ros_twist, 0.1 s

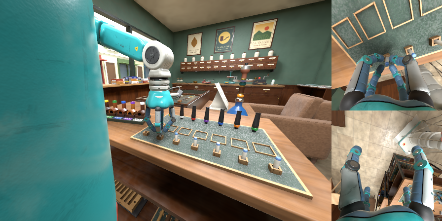R 341 -299 1128, 0 1 -100, 0 100 1, 126, tips 0 -73 123, 72 0 123, 0 72 123, -72 0 123. L 284 371 905, 0 0 -100, 80 -60 0, 20, tips 0 16 123, 17 0 123, 0 -17 123, -17 0 123. Base. Head 58 16. Camera 126 80 1065, 50 82 -28, 85 -53 0

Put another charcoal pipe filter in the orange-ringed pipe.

right_twist: {linear: {x: 0.000, y: 0.000, z: 0.000}, angular: {x: 0.00, y: 0.00, z: 0.00}}
right_gripper: {position: 0.126}
right_thumb: {thumb_x: 0.000, thumb_y: 0.000, thumb_z: 0.000}
right_index: {index_x: 0.000, index_y: 0.000, index_z: 0.000}
right_middle: {middle_x: 0.000, middle_y: 0.000, middle_z: 0.000}
right_ring: {ring_x: 0.000, ring_y: 0.000, ring_z: 0.000}
left_twist: {linear: {x: 0.006, y: -0.001, z: -0.007}, angular: {x: 0.00, y: 0.00, z: 0.00}}
left_gripper: {position: 0.020}
left_thumb: {thumb_x: 0.000, thumb_y: 0.000, thumb_z: 0.000}
left_index: {index_x: 0.000, index_y: 0.000, index_z: 0.000}
left_middle: {middle_x: 0.000, middle_y: 0.000, middle_z: 0.000}
left_ring: {ring_x: 0.000, ring_y: 0.000, ring_z: 0.000}
cmd_vel: {linear: {x: 0.000, y: 0.000}, angular: {z: 0.00}}
head: {pan: 0.00, tilt: 0.00}
